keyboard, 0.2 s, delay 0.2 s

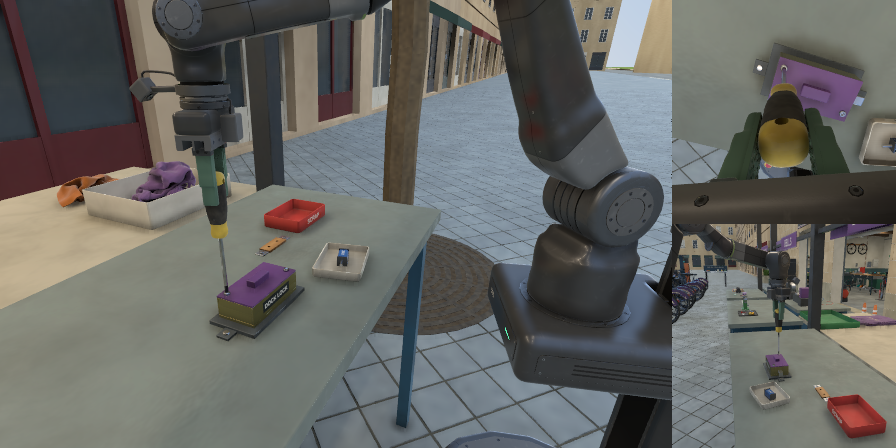R -177 178 553, 0 100 0, 6 0 100, 31. Base. Camera 404, 0 38 93, 100 0 0

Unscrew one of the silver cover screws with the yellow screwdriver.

> d1 r4 e3 x31
